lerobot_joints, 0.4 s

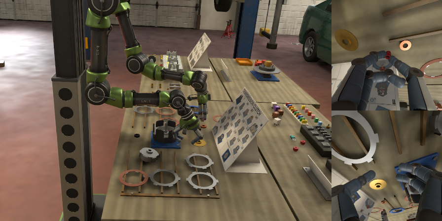R joints -3 -11 102 -3 -55 -157, 450 -175 891, -4 20 -98, -97 25 9, 43, tips 0 -32 132, 12 32 133, -12 25 130. L joints -21 13 77 -35 -83 -81, 567 92 900, 14 -15 -98, 32 94 -10, 0, tips 0 12 147, 12 -9 147, -12 22 97. Torso joints 781. Base. Camera 296 -1569 1650, 3 92 -40, 100 -1 5
{"right_j1.pos": -3.3, "right_j2.pos": -11.0, "right_j3.pos": 102.2, "right_j4.pos": -2.5, "right_j5.pos": -55.1, "right_j6.pos": -157.3, "right_grip.pos": 34, "right_thumb_x.pos": 0.0, "right_thumb_y.pos": -31.7, "right_thumb_z.pos": 131.6, "right_index_x.pos": 11.5, "right_index_y.pos": 31.9, "right_index_z.pos": 133.2, "right_middle_x.pos": -11.5, "right_middle_y.pos": 25.2, "right_middle_z.pos": 129.9, "left_j1.pos": -20.7, "left_j2.pos": 12.6, "left_j3.pos": 77.1, "left_j4.pos": -35.2, "left_j5.pos": -83.0, "left_j6.pos": -81.3, "left_grip.pos": 0, "left_thumb_x.pos": 0.0, "left_thumb_y.pos": 12.2, "left_thumb_z.pos": 146.6, "left_index_x.pos": 11.5, "left_index_y.pos": -9.4, "left_index_z.pos": 147.3, "left_middle_x.pos": -11.5, "left_middle_y.pos": 21.7, "left_middle_z.pos": 97.5, "t1.pos": 780.8, "forward.pos": 0.0, "left.pos": 0.0, "turn_left.pos": 0.0}

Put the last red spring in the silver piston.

{"right_j1.pos": -3.3, "right_j2.pos": -10.9, "right_j3.pos": 102.2, "right_j4.pos": -2.5, "right_j5.pos": -55.1, "right_j6.pos": -157.3, "right_grip.pos": 25, "right_thumb_x.pos": 0.0, "right_thumb_y.pos": -27.9, "right_thumb_z.pos": 129.2, "right_index_x.pos": 11.5, "right_index_y.pos": 26.6, "right_index_z.pos": 130.3, "right_middle_x.pos": -11.5, "right_middle_y.pos": 27.4, "right_middle_z.pos": 130.1, "left_j1.pos": -27.9, "left_j2.pos": 2.4, "left_j3.pos": 98.8, "left_j4.pos": -33.2, "left_j5.pos": -87.1, "left_j6.pos": -95.6, "left_grip.pos": 0, "left_thumb_x.pos": 0.0, "left_thumb_y.pos": 9.0, "left_thumb_z.pos": 144.4, "left_index_x.pos": 11.5, "left_index_y.pos": -7.2, "left_index_z.pos": 146.2, "left_middle_x.pos": -11.5, "left_middle_y.pos": 21.1, "left_middle_z.pos": 96.9, "t1.pos": 780.8, "forward.pos": 0.2, "left.pos": 0.1, "turn_left.pos": 0.0}
